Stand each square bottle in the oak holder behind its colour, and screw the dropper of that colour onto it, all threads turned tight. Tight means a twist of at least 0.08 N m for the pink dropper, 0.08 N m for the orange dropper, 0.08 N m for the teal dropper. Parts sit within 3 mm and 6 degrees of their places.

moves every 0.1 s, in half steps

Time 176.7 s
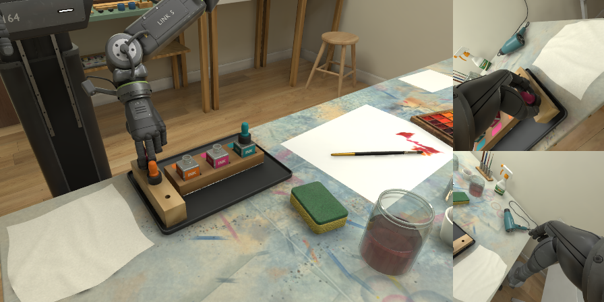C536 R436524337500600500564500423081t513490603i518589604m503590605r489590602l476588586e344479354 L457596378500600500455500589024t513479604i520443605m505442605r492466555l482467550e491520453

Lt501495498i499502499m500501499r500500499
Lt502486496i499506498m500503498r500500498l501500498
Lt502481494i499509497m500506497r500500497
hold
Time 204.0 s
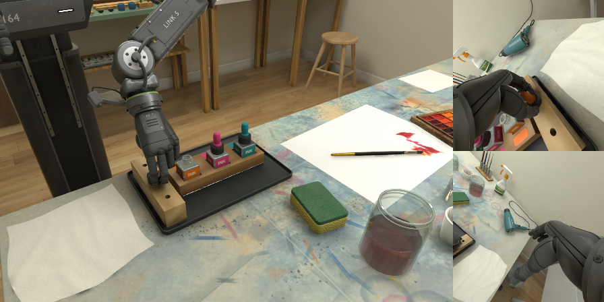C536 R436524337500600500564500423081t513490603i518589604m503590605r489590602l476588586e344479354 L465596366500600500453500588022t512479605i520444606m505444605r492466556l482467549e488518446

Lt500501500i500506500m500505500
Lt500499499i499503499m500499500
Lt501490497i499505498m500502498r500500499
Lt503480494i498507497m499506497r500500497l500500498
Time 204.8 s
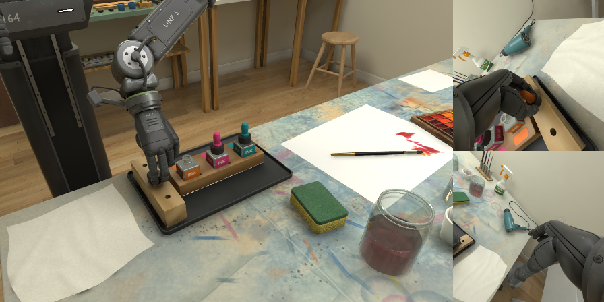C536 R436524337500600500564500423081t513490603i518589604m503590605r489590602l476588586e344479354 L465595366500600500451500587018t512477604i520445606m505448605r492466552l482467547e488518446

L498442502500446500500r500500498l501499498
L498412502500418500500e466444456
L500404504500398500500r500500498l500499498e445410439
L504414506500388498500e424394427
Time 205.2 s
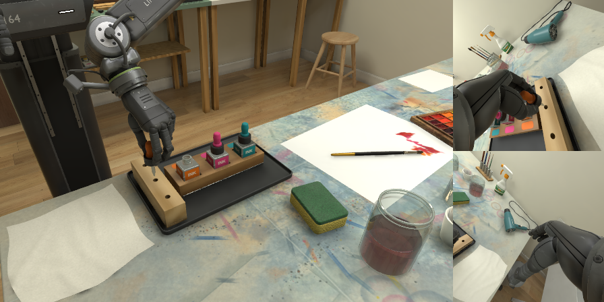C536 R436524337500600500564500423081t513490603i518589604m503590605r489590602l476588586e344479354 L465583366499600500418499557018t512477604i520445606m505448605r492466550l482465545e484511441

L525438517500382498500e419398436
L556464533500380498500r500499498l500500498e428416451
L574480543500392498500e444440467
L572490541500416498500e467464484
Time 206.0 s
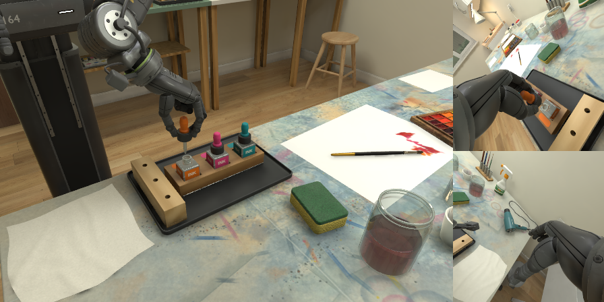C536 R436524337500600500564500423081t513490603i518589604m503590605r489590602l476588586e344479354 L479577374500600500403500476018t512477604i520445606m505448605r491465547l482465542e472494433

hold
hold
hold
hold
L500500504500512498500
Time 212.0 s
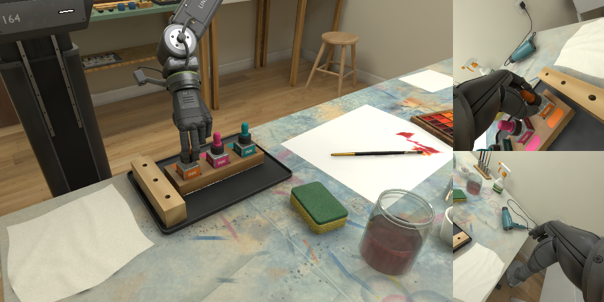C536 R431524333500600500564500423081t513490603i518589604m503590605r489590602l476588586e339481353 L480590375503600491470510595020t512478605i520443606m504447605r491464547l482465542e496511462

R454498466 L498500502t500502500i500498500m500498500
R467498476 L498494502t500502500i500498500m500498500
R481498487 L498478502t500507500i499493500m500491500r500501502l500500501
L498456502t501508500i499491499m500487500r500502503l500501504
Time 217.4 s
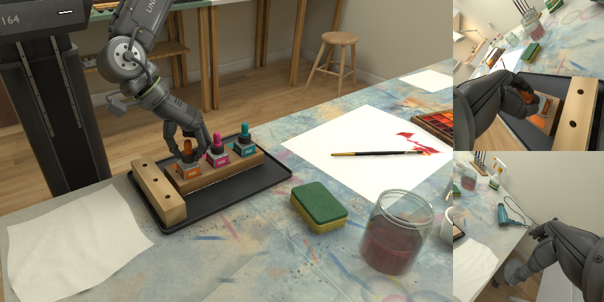C536 R424524327500600501564500423081t513490603i518589604m503590605r489590602l476588586e333484353 L479590374500600501401500514020t513476604i520443605m505443604r492466553l483467548e477501436

L498498504498648500500t500486496i499510498m500507498r500500498l500500498e600540617
L498496504498650500500t500483494m500507497r500500498l500500498e590552620
L500496504498650500500t501481494i498510497m500507497r500500498l500500498e569540609
L500498504498646500500r500500498e546524584
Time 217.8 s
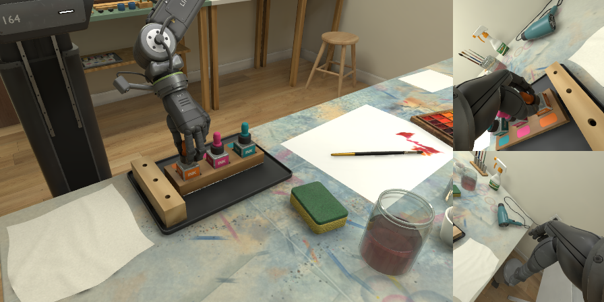C536 R424524328500600500564500423081t513490603i518589604m503590605r489590602l476588586e333484353 L479590375500600502443498582019t513476604i520444605m505444604r492466550l482467545e492507454

L500498504498628500500t501482494r500499498l500499498
L500496502496606502500
L502496500496588502500e502498506
Re502494502 L502496498496582500500e513550519
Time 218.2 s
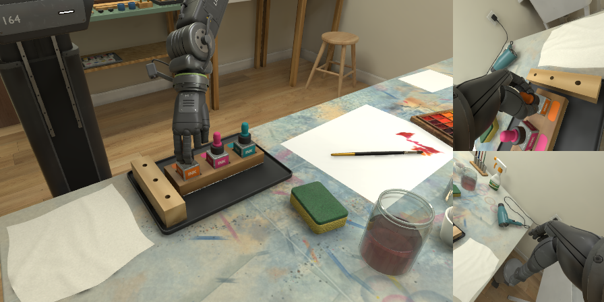C536 R424524328500600500564500423081t513490603i518589604m503590605r489590602l476588586e333484353 L479590375500600502505498600019t513476604i520444605m505444604r492465548l482466544e494505459

Re502494502 L502496498496590500500t501483494r500499499l500499499e517606531
L502498502498600502500
L502500506498614502500
R498498502 L500502504498630502500
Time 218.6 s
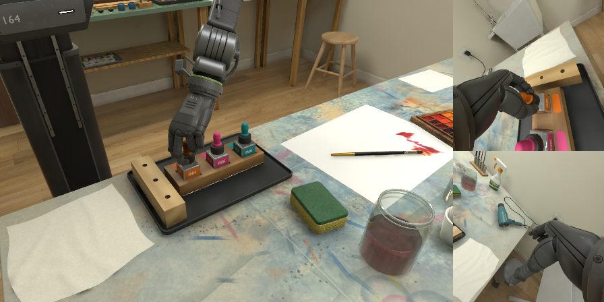C536 R424524328500600500564500423081t513490603i518589604m503590605r489590602l476588586e333483353 L479590375501600502554498584019t513476604i520444605m505444604r492464547l482465543e496521462

L496500502498616504500
L494500502498578504500
L496498504498538502500
hold
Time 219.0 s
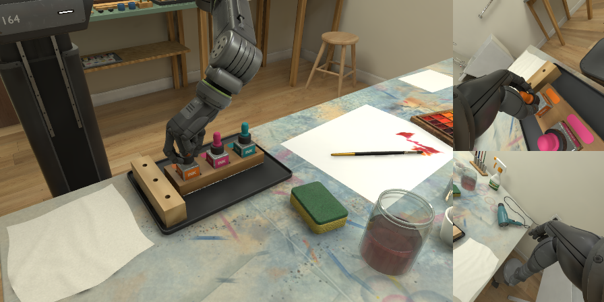C536 R424524328500600500564500423081t513490603i518589604m503590605r489590602l476588586e333483353 L479590374499600500588500547019t513476604i520444605m505444604r492464547l482465543e491529454

Lt499489497i499507498m500505499
hold
hold
Lt500493498i500504499m500503499
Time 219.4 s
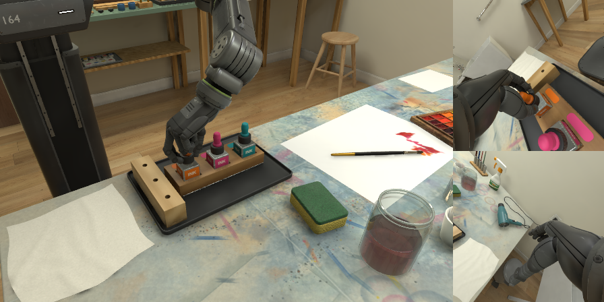C536 R424524328500600500564500423081t513490603i518589604m503590605r489590602l476588586e333483353 L479590375500600500589500545020t512477604i520444605m505444605r492464547l482465543e491529454

L500498502500492500500t501499500i500501500m500500499
L500498502500454498500t501500500i500499500m500499500e518486533
L500496502500412498500t500501500i500498500m500498500
L498494502500388498500t500501500i500498500m500498500e533446561
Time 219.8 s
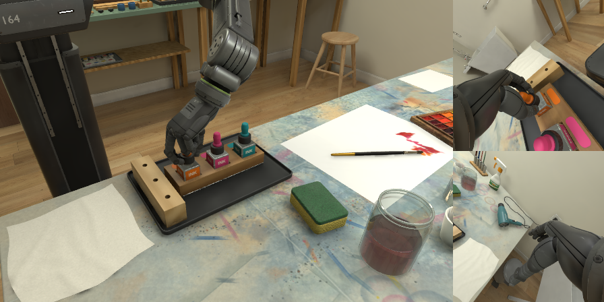C536 R424524328500600500564500423081t513490603i518589604m503590605r489590602l476588586e333483353 L479590374501600501578498562023t512478604i520442605m505442605r492464547l482465543e493527458

Re504500500 L498494502498384500500t500502500i499497500m500497500e524420539
L496494502496390502500t500506500i499494500m500495500r500501502l500501502
L496496504496400502500i500495500r500501503l500502504
L494496504496408504500i500498500l500501503e498454496
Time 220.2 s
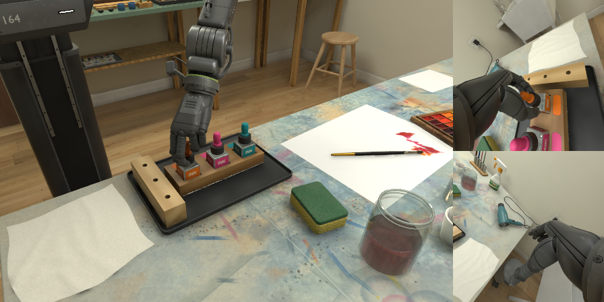C536 R424524328500600500564500423081t513490603i518589604m503590605r489590602l476588586e333483353 L479590375502600501526498596033t512483604i519437605m505437605r492465549l482466545e496513462

L494496504498410504500r500501505l501502503e502502506
L496496502498396502500m500500501l501500504
L502496498498376498500r500500504
L504494496496360496500r500500502e480540451
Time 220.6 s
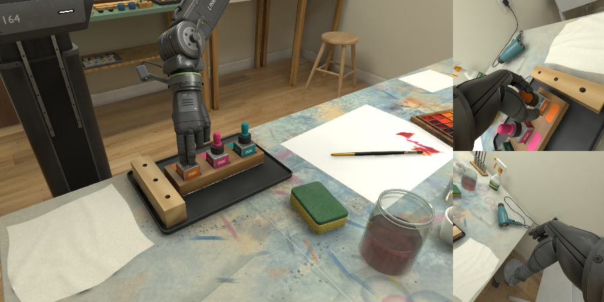C536 R424524328500600500564500423081t513490603i518589604m503590605r489590602l476588586e333483353 L479590375499600502472497596035t512484604i519437605m505436605r492466554l482467549e496515462

L502496496496352496500l500500501e464528424
L498498498496350498500e447494396
Re502500500 L498500500498350498500e426462377
L498502502500350498500e404436368
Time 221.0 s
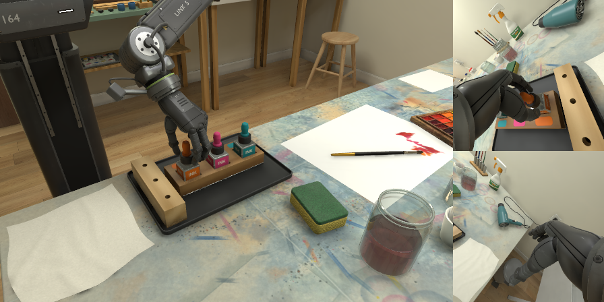C536 R424524328500600500564500423081t513490603i518589604m503590605r489590602l476588586e333483353 L479590375498600500416498554035t512484604i519437605m505437606r492466555l482467550e489516448

L500498502502352496500e384430369
L500494502502386496500e401446403
L500492500
hold
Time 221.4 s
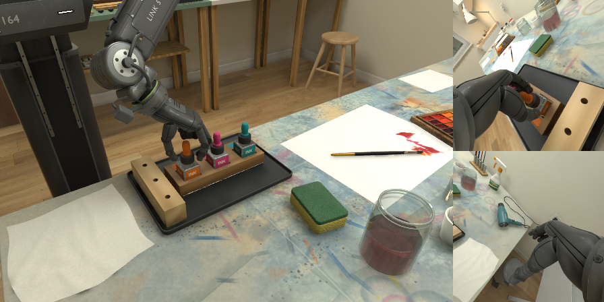C536 R424524327500600500564500423081t513490603i518589604m503590605r489590602l476588586e333483353 L479591375499600500402499482035t512484604i519437605m505437606r492466555l482467550e474506432

hold
L500498504500498500500
L500498502
Lt500496500i501504500m500505500
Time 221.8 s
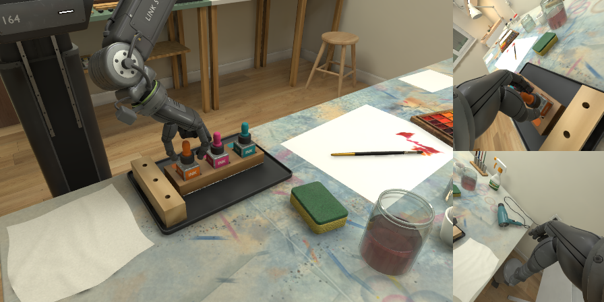C536 R424524328500600500564500423081t513490603i518589604m503590605r489590602l476588586e333483353 L479590375500600500403500476035t512484604i519437605m505437606r492466555l482467550e473506431

Lt500490500i501510500m500511500
Lt500489500i500512500m500512500
Lt501496500i499502500m500502499
L500498504500518500500t501490497i499502498m500504497r500500499l500500499
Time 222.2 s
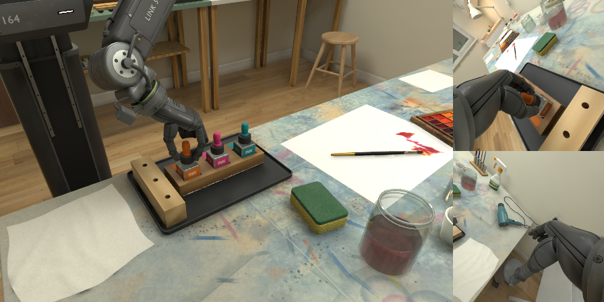C536 R424524328500600500564500423081t513490603i518589604m503590605r489590602l476588586e333483353 L479590374500600500403500476022t512479605i520444606m505444606r492466555l482467550e473506431

L500498502500560500500t502482494i499506497m500507496r500500497l500500498
L500498504500602500500t502481493i499509497m500509496l501500498
L498498504500632500500t502481494i499511497m499511496l501500498e572486579
L498498506500644502500t501482494r500500498l501500498e591520604
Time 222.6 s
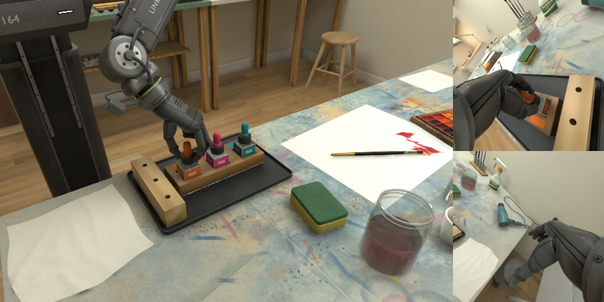C536 R424524328500600501564500423081t513490603i518589604m503590605r489590602l476588586e333483353 L479590374500600500402500520020t513476604i520443605m505444605r492466552l483467548e479503437

L498498504500648500500r500500498l500500498e594540618
L500498504498648500500t500481494m500509497r500500498l500500498e580542614
L500498504498650500500e559528599
L500498504498642500500r500500498l500500498e537514572
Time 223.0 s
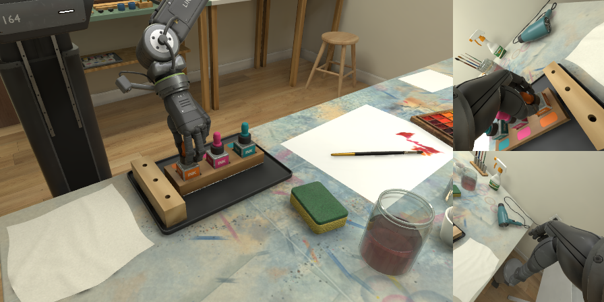C536 R424524328500600500564500423081t513490603i518589604m503590605r489590602l476588586e333483353 L479591375500600502448498585019t513476604i520444605m504445605r492466550l482467545e492508455

L500498504498622500500
L500496502496602502500e505486516
L502496500496588502500r499499499l500499499e507516512
L502498498496586500500e515572523
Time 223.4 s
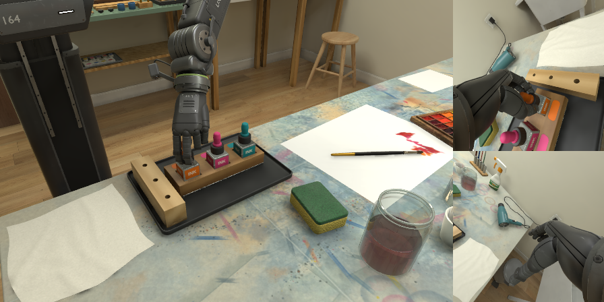C536 R424524328500600500564500423081t513490603i518589604m503590605r489590602l476588586e333483353 L479591375500600502509498600019t513476604i521444605m504445605r492466548l482467544e494507460

L502498498498594500500e511614523
Re504504498 L500498502498604502500
L500500504498620504500r500499499l500499499
L498502504498630504500
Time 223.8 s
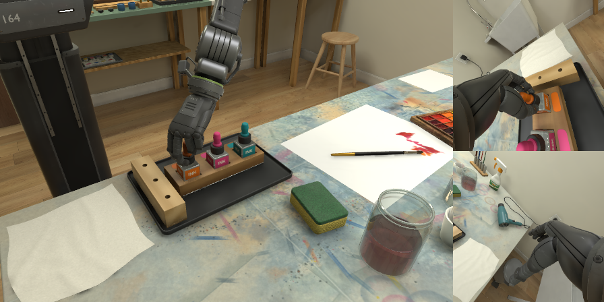C536 R424524328500600500564500423081t513490603i518589604m503590605r489590602l476588586e333483353 L479591375501600502560498580019t513476604i521444605m504445605r491465548l482466543e495524462

L496500502496604504500e463542434
hold
L498498504498526500500
L498498504t498487496i498507498m501507497r500499500
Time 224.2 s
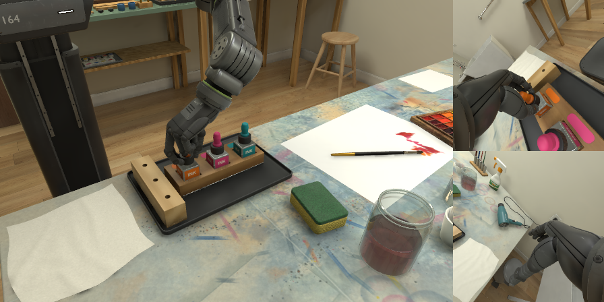C536 R424524328500600500564500423081t513490603i518589604m503590605r489590602l476588586e333483353 L479591374499600500589501546019t513476604i521444605m504445605r492465547l482465543e491529454

hold
hold
Lt500488497i499506499m500506498
L500498502500492500500t500495499i500503500m500503499
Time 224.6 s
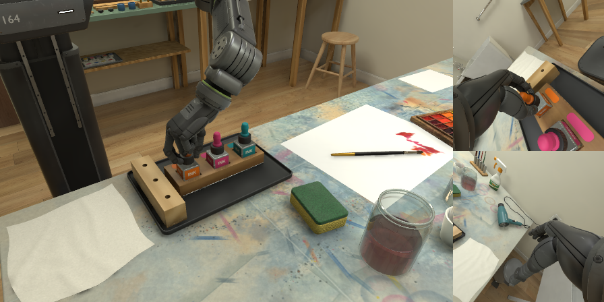C536 R424524328500600500564500423081t513490603i518589604m503590605r489590602l476588586e333483353 L479591375500600500589500545020t511477604i520444605m506444605r492464547l482465543e491529454

L500498502500454500500t501500500i501500500m499500500
L500498502500410498500t501501500i500499500m500499500e531474559
L500496504500386498500t501501500i500498500m500499500
L498494504498384500500t501502500i499497500m500498500e524418539
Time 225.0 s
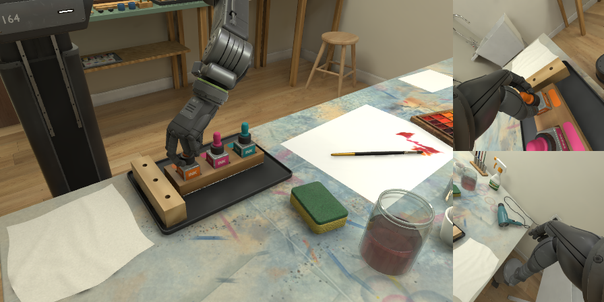C536 R424524328500600500564500423081t513490603i518589604m503590605r489590602l476588586e333483353 L479591375502600501566498575024t511479604i520442605m505442606r492464547l482465543e495525461

L496494502496390502500t500504500i500496500m500496500
L496494502496400502500t501506500i500494500m500494500r500502502l500500502e498406490
L494496504498408504500r500501502l500501503e498456494
L494496504498410502500i500498500r500501505l501502505e504514508
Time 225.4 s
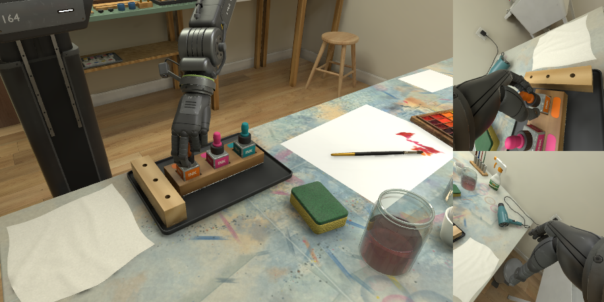C536 R424524328500600501564500423081t513490603i518589604m503590605r489590602l476588586e333483353 L479591375501600501514498599035t512484604i520437605m505437606r492465549l482466544e496511462

L498496502498396500500l500501503
L502496498496376498500e491546476
L504494496496360498500r500500502l500500501
L502496496496352498500e464520422
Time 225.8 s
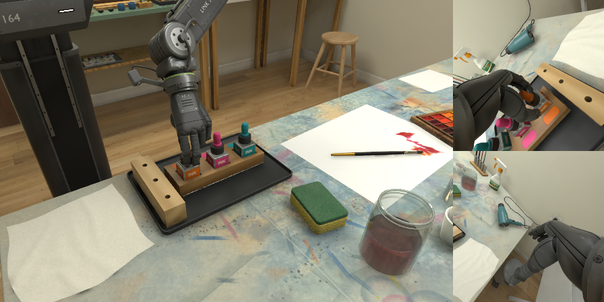C536 R424524328500600500564500423081t513490603i518589604m503590605r489590602l476588586e333483353 L479590375499600502453498588036t512485604i520436605m505436606r492465553l482467547e495518460

L498498498498350498500r500500502l501500501e447492396
Re504502500 L498500500500350496500l500500501e426462377
L498500502502350496500l500500501e404438366
L500500504502354496500r500501501l500500501e384426367
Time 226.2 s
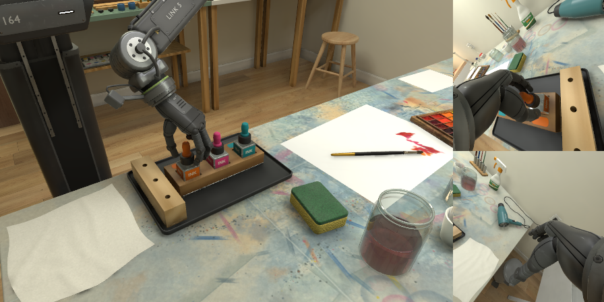C536 R424524328500600500564500423081t513490603i518589604m503590605r489590602l476588586e333483353 L479591375498600500403498525036t512485604i520436605m505436606r492466554l482467549e485514443

L502496502500388496500e401442401
L502492500500432496500l501500501
hold
hold
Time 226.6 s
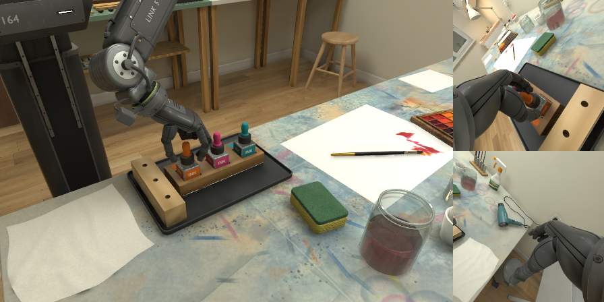C536 R424524328500600500564500423081t513490603i518589604m503590605r489590602l476588586e333483353 L479591374500600500403500476036t512485604i520436605m505436606r492466555l482467550e473507431

hold
hold
Lt500496500i500504500m500505500
Lt500490500i500510500m500511500
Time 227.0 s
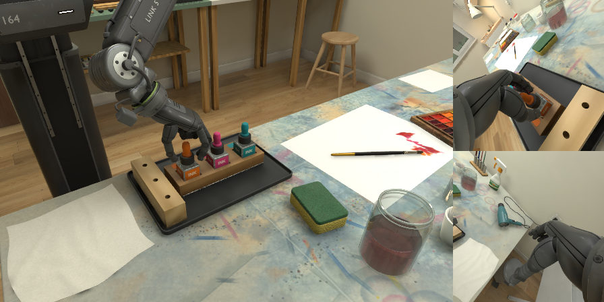C536 R424524328500600500564500423081t513490603i518589604m503590605r489590602l476588586e333483353 L479591374500600500403500476036t512485604i520436605m505436606r492466555l482467550e473506431

Lt500488500i500512500m500512500
L500498504500508500500t500498500i500501500m500502499
L500498502500546500500t501492498i499501499m500503498r500500499l500500499
L500498504500590500500t502484495i499505498m500506496r500500497l500500498
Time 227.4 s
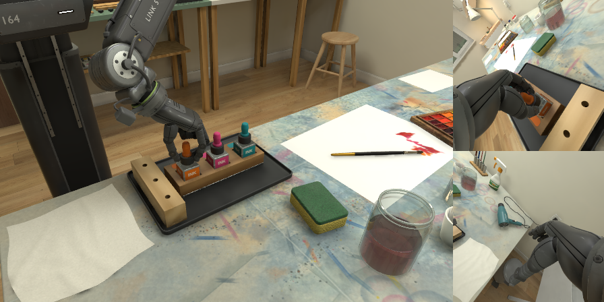C536 R424524328500600500564500423081t513490603i518589604m503590605r489590602l476588586e333483353 L479591374500600500402500482023t513479605i520443605m505444605r492466555l482467550e474506431

L500498504500626500500t502480493i499509497m499509496e563476569
L498498506500642502500t501482494l501500498e585506594
L498498504500648502500t500482494i498511497m500511496r500500498l501500498e596540616
L498498504498648500500r500500498
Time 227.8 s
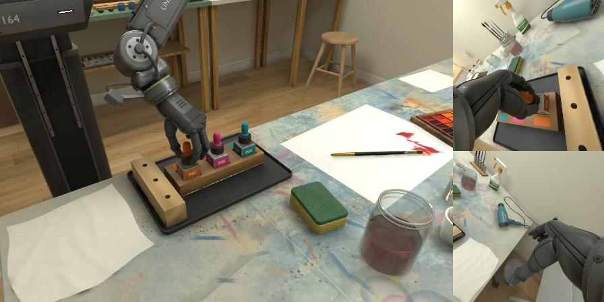C536 R424524328500600500564500423081t513490603i518589604m503590605r489590602l476588586e333483353 L479591374499600502415498552019t514476604i520444605m505444605r492467552l483467547e485505444

L500498504498650500500r500500498l500500498e567534609
L500498506498646500500r500500498l500500498e544516582
L500498504498628500500
L500496504496606502500r500499498l500499498e507484520
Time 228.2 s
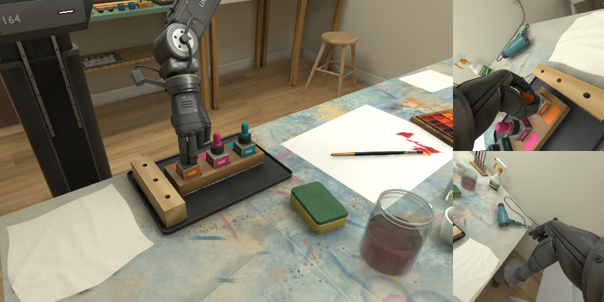C536 R424524328500600500564500423081t513490603i518589604m503590605r489590602l476588586e333483353 L479591375500600502479498598020t513476604i520444605m506444605r492467550l482467545e494508459

L502496500496588502500e504502510
L502498498496582500500e513552521
L502498498498590500500e513602525
L502498502498600502500r499499499l500499499
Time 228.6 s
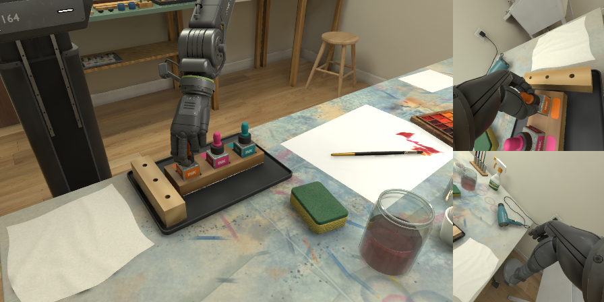C536 R424524328500600500564500423081t513490603i518589604m503590605r489590602l476588586e333482353 L479591374502600501527498596019t513477604i520445605m506445605r492466548l482466543e496513462

L502500506498614504500
L500502504498630504500
L496502502496616504500
L494500502496578502500t501481494m499510497r500499499
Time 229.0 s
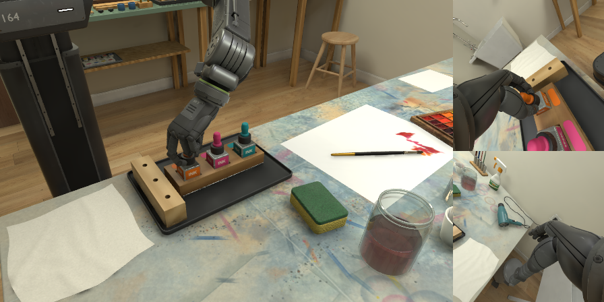C536 R424524328500600500564500423081t513490603i518589604m503590605r489590602l476588586e333482353 L479591374500600501580499559019t513477604i520445605m506445605r491465548l482465543e492528457

L496498504498538502500
L498498504
hold
hold
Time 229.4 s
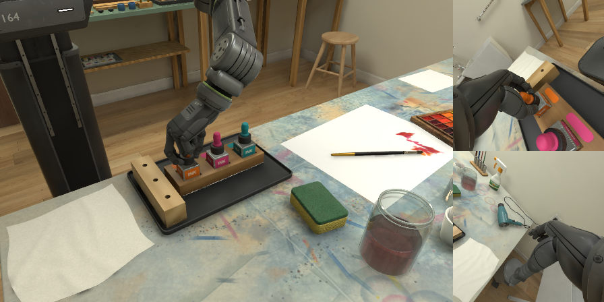C536 R424524328500600500564500423081t513490603i518589604m503590605r489590602l476588586e333482353 L479591375499600500589501545019t512477604i520445605m505445605r491464547l482465543e490530454

L500500502500500498500t500485495i499507498m500507497
L500498502500492498500t500495499i500502499m500503499
L500498502500454498500t500501500i500499500m500499500e519488531
L500496502500414498500t500501500i500499500m500499500
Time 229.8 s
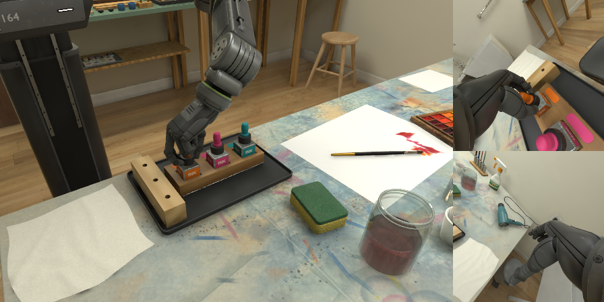C536 R424524328500600500564500423081t513490603i518589604m503590605r489590602l476588586e333482353 L479591374500600500586500551022t512478604i520444605m504444605r491464547l482465543e491529455

L500496504500388498500t501501500i500498500m500498500e535448560
L498494504498384500500t501502500i500498500m500498500
L496494504496388502500t501506500i500494500m500494500r500501501l500500501
L494496504496398502500t500506500i500494500m500494500r500502503l500501501e504430502
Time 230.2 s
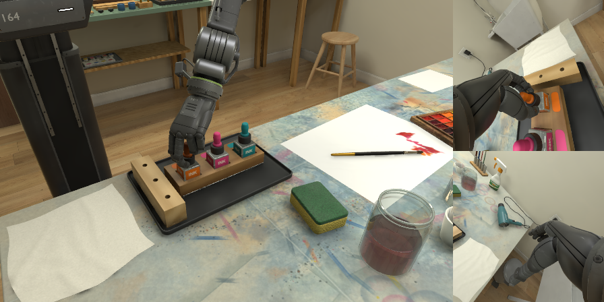C536 R424524328500600500564500423081t513490603i518589604m503590605r489590602l476588586e333482353 L480591375502600502540498592028t513481604i520440605m505440606r491465547l482465543e496519463

Re504508500 L494496502496404504500r500501505l500501503e502474504
L494496502498402502500i500499500m501499500l501502505
L498496500498386500500r500500502
L502496498496370498500r500500502l500500503
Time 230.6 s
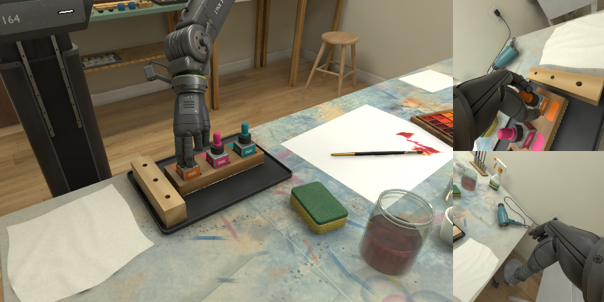C536 R424524328500600500564500423081t513490603i518589604m503590605r489590602l476588586e333483353 L479591375500600502486497599036t512485604i520436605m505436606r491466552l482467547e496517464

L502498496496358498500l500500501e475534443
L500498496496354498500r500500502l500500502e460514414
L498500498498354498500r500500502e445480392
L498500502500372496500e439462391
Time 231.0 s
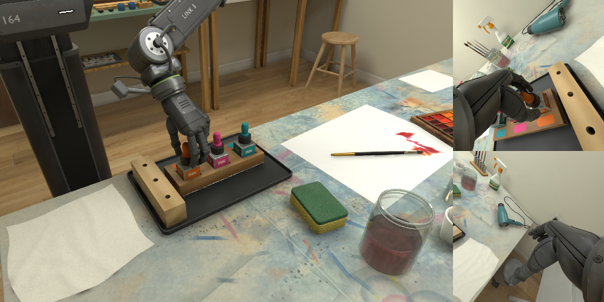C536 R424524328500600500564500423081t513490603i518589604m503590605r489590602l476588586e333483353 L479591375498600500420498560036t512485604i520436605m505437606r492466554l482467550e492520453

L500498502500412496500r500500501
hold
hold
hold
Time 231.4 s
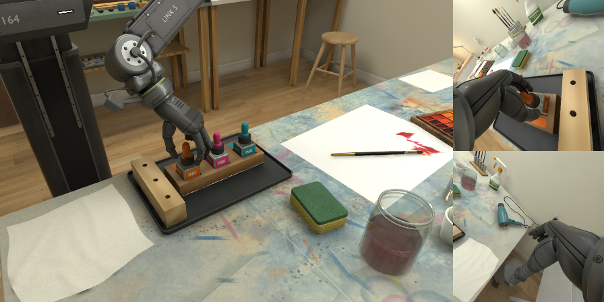C536 R424524328500600500564500423081t513490603i518589604m503590605r489590602l476588586e333483353 L479591374500600500403500526036t512485604i520436605m505437606r492466555l482467550e486516444

hold
Lt500498500i500501500m500502500e498494494
Lt500493500i500507500m500508500e494488492
Lt500488500i500512500m500512500
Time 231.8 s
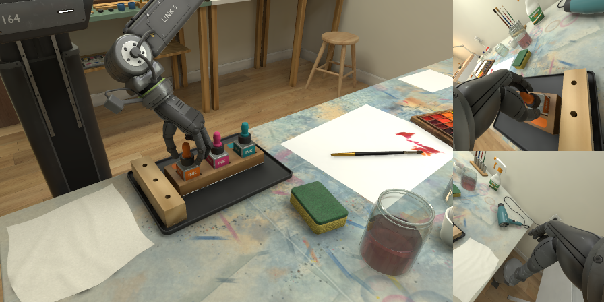C536 R424524328500600500564500423081t513490603i518589604m503590605r489590602l476588586e333483353 L479591375500600500403500525031t512483604i520438605m506439606r492466555l482467550e486515443

L500498502500510500500t500489500i500511500m500506499
L500498502500546500500t500499500i500502500m500503499
L500498502500590500500t501494498i499502499m500504498e535480552
L500498504500624500500t502485495i498506497m499508497r500500498l500500498
